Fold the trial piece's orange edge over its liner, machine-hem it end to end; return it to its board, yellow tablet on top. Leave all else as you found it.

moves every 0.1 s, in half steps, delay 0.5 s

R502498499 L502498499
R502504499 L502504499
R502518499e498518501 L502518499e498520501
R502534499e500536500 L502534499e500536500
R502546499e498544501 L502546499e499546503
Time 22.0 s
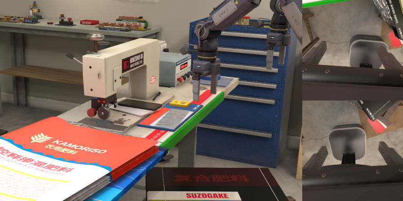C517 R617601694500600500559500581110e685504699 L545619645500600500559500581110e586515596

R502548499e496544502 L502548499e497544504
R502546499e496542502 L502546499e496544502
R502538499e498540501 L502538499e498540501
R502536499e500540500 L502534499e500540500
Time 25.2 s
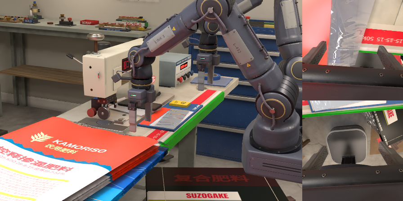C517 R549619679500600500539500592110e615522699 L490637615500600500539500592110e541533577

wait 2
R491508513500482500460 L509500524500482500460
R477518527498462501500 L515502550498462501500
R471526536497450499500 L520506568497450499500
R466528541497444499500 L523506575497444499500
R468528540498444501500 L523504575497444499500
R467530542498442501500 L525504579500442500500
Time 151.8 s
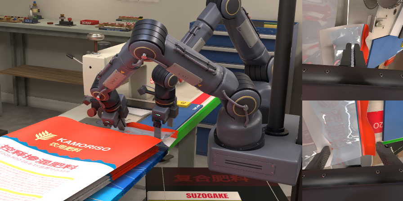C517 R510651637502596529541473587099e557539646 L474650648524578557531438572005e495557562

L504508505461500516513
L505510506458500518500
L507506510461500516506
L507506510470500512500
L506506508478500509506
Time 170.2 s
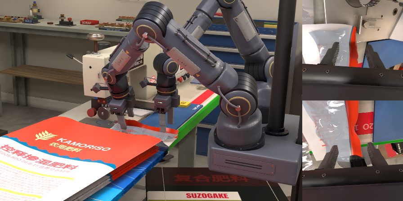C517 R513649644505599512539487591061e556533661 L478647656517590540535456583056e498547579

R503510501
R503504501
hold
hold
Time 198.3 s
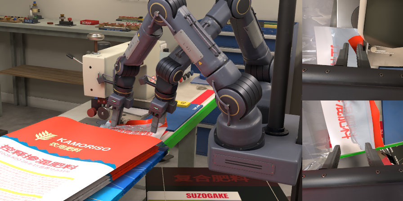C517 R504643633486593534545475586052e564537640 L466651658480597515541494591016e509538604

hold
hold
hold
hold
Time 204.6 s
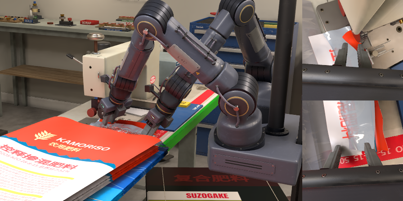C517 R494654636454585525551502586049e566541632 L459650662468582547577493563020e501544588

R501504502499502498500 L505498496
R501504502501502497500 L507488488
R503504501502502499500 L511474477
L515462466500500500524
L514454460502500499500
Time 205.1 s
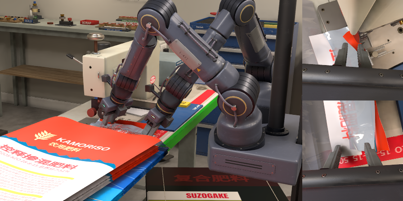C517 R494654636455585525551501586049e566541632 L459650662468582547576493564020e501543588

L510452455504498494500
L503446450513496485500
L495440449520494477500e519526387
L485430450524492471500e523532396
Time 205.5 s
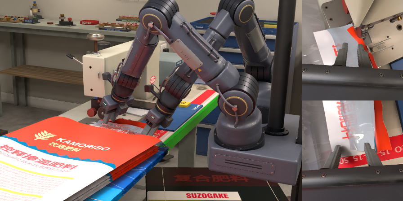C517 R494654636456586527552500586049e565541632 L461645657468582547576493564020e504541580

L476424460527490469500e515542411
L461422470527490469500
L448422480527492469500
L439422494525492470500
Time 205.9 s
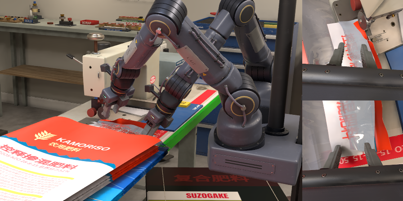C517 R494654636456585527552500586049e565541632 L461633646475581553572480566044e508543558

L435424498525490470500
L435426507525490470500
L437430517525490470500
L446440539521492474500
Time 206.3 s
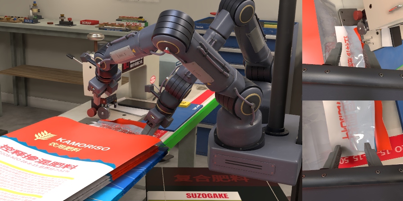C517 R494654636455585527552500586049e566541632 L453616639489573568560451563044e510552543

L454454556517494481500
L459464575515494484500
L461470590513494485500
L465472599513496485500
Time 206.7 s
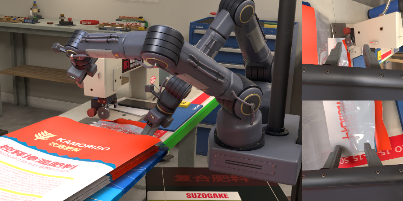C517 R494654636456585527552500586049e566541632 L438600640499560580541428555044e502560546

L467474598513494485500
L472484594510494489500
L480496592507496492500
L492512588506498495500
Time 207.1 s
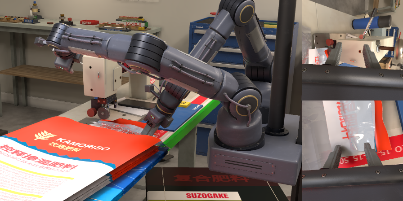C517 R494654636456585527552500586049e566541632 L428592655503550586528417548044e491566560

L501524575e488532557
L504524558
L505516542
L505508524
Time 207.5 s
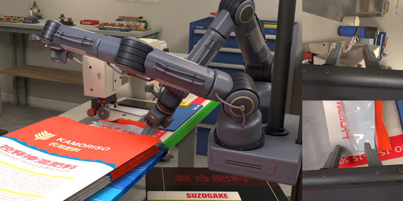C517 R494654636456585527552500586049e566541632 L422589676505543590519411542044e484572580

hold
hold
hold
hold
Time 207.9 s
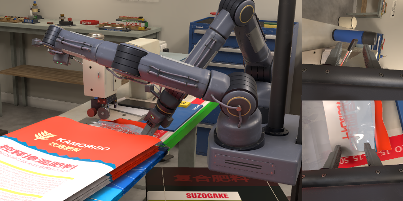C517 R494654636456586527552500586049e566541632 L422594690506542591518410540044e482577591

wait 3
L495518504
L490540507
L490554507
L497554504
L504552500
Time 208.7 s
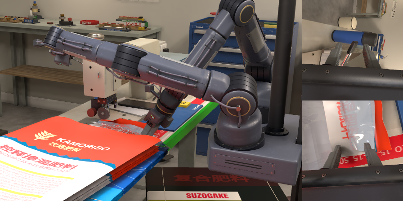C517 R494654636456585527552500586049e566541632 L422594690505542591518410540044e482577591

L510550497
L515548495
L517542494
L517534494
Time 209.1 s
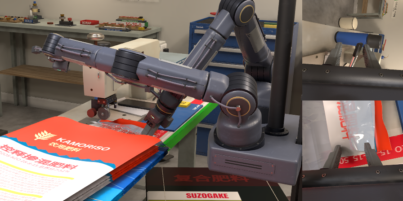C517 R494654636456586527552500586049e566541632 L420603692505542591518410540045e481583593

L516524492
L512510497
hold
L501496502
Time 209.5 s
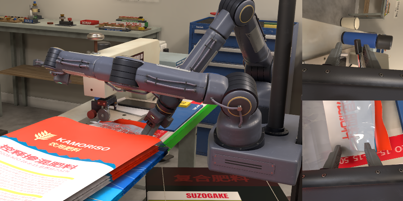C517 R494654636456586527552500586049e566541632 L422614691505542591518410540045e480587588

L497488504
L497486504
hold
hold
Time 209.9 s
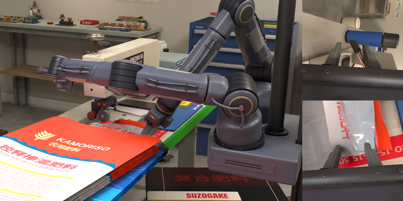C517 R494654636456586527552500586049e566541632 L423618690505541591517410540045e479588585

hold
R505494502 L500484471
R507480501 L499470438
R508454498 L502464417496500502500e508476434
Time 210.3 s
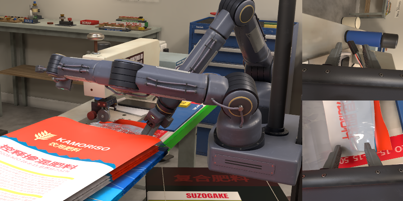C517 R494654636456585527552500586049e566541632 L422617690505542591518410540044e480587587

R512436501 L508470412492502502500
R518432523 L522482407483504502500
R523438549 L534496404475504503500
R525450575 L538504404471506505500
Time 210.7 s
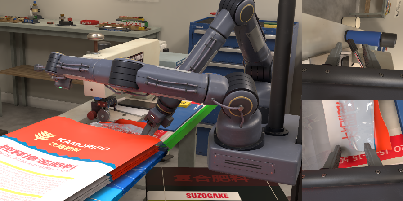C517 R494652636456586527552500586049e567540633 L422614684505542591518410540044e480585581

R527462593 L540506403470508506500
R528470600 L542506408469508504500
R530470603e528468577 L547506413469506504516
R532468602 L558510432470506506500
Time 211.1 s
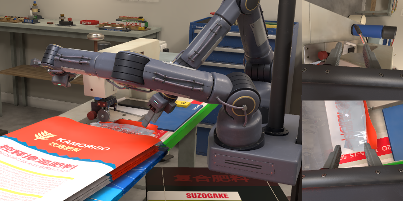C517 R497639641456586526552500586049e573530643 L426610663506552585520416550044e485575566

R530470599 L571514455471506505500
R532472602 L584520473469506504500e544446490
R532478602502500499493 L592524489469506504500
R534482603504498494500 L598524501471508505500
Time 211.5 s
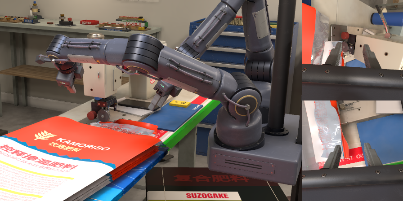C517 R504630665456586526552500586049e580522659 L436612640507573568526432569045e494562556

R537486604505496487500 L597526507471508505500
R538490602506496484500 L585532515473506504500
R538492602506496486500 L571536528475504503500
R540494605506496486500 L551546546479504503500
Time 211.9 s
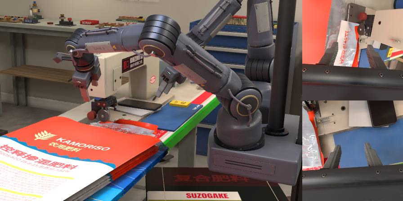C517 R509625684456586526551500586049e589518677 L452616635507585552531448580060e505550553

R539496603506494484500 L530552563486504502500
R539496603506494484500 L521558572487502500500e445530571
R539496603506494486500 L516554570487502502500e449532574
R539498603507494483500 L513544558490502503500
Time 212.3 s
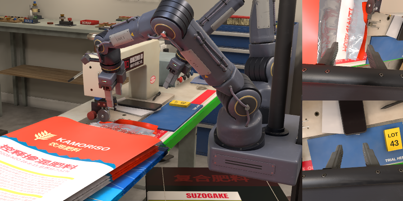C517 R517623707464589528548492587042e596518693 L471623639506594533536467587060e510541560

R535502601508494485500 L508530540495502503500
R532504602509496491500 L505516520
R531506605510496497500 L503504505500500500500
R528508604512496501500
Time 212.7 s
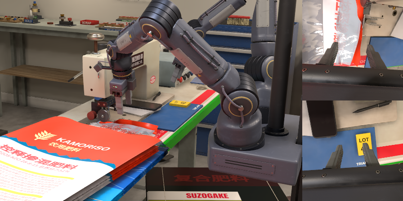C517 R525622730473591530543483589042e601519701 L476636654506597523538477589060e500546574

R525510603513496505500
R524514606514496506500
R524514604512496507500
R524514606512496507500
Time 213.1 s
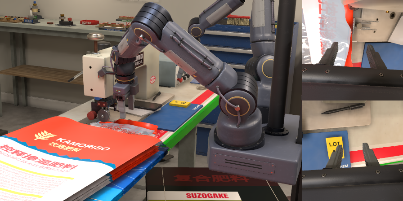C517 R532624753479591535538475589042e598520704 L477640659505598520539480590060e497548581

R524516604513496505500
R524516606513496505500
R524516606512496507500
R524516606512496507500
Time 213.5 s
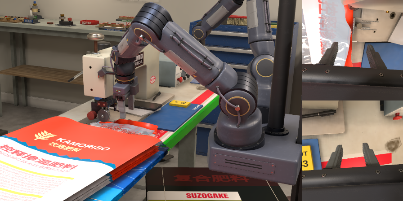C517 R538627776474587542536468588042e593523710 L477640659505598520539480590060e497548581

R524516604514496506500
R523516602514496506500
R521514594512496506500
R520510579509498505500
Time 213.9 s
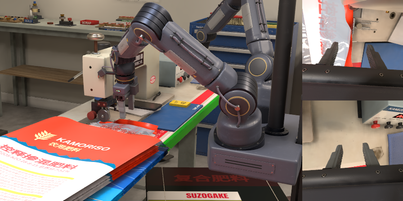C517 R542631800469582549535462586042e593529723 L477640659505598520539480590060e497548581

R514506556506498504500
R507502528505498502500
hold
R501496497
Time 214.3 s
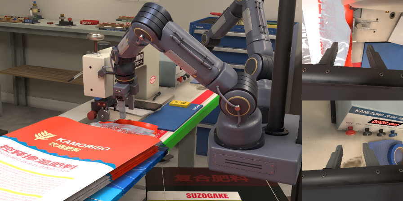C517 R548635825464575556535455582042e599540738 L477640659505598520539480590060e497548581

hold
hold
hold
R500498496 L500498496
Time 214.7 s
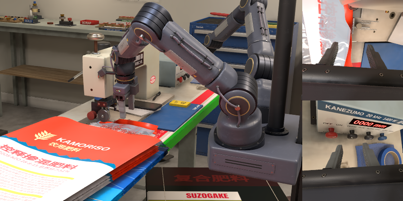C517 R549636831462573557534454582042e603545743 L477640659505598520539480590060e497548581

R499498494
L500500496
hold
hold
hold
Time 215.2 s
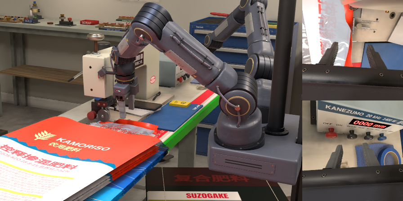C517 R549636831462573557534453582042e603545743 L477640659505598520539480590060e497548581

R493516512 L499518498500500500490
R486534527 L498536496502500499485
R482542531501500502500 L498536496
R483534528 L500524496
R488526521 L500516496
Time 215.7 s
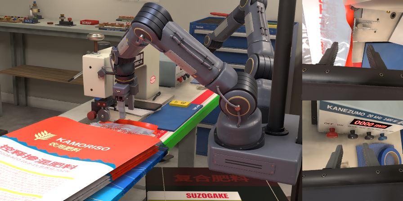C517 R549636830462573557534453582042e602545743 L477640659505598520539480590060e497548581

R492516515 L500512496502500499495
R494512510 L500512496
R495512507500502500500 L500510496503500501496
R496504506 L500506496504500500500
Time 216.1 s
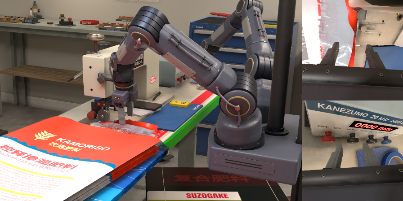C517 R545644837462572557535454581042e599554749 L476647659505598521539479590045e495551582

R500500500500500500479 L499500494507500497496
L498500492509500496500
R501496497 L498500492509500496495
L499500494511500495500
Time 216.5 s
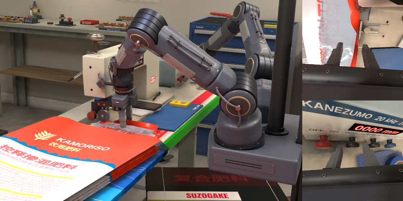C517 R543648840462572558535453581042e597558752 L476650658506597522539478589036e494552581

L499498494513500494496
L498500492512500497500
L498500492510500497496
L498502492502500499500
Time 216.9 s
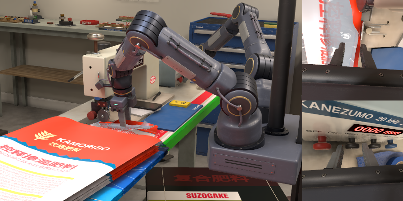C517 R543648840462573558535454581029e597558752 L476650657508596527539472588027e493554577

L499502494496500502500
L500504496489500505500
L501506493481500507497
L501508493474500510500e504486549
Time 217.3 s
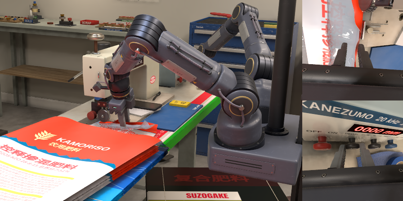C517 R543648840462573558535454581029e597558752 L475650656511593535537463585019e493556572

L500508496470498512500
L500508496470498512500
L500508496475498512500
L500506496484500508500
